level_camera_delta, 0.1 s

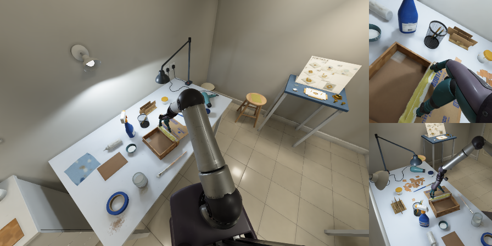R -151 757 601, 1 96 -29, -73 20 65, 96, tips 15 -13 123, 24 105 124, 6 107 126, -10 40 66, -21 39 59. Base. Camera 849, 0 76 65, 100 0 0

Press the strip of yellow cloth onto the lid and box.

R494505507500500500500t500500500i500500500m500499500r500500500l500500500 B500500500
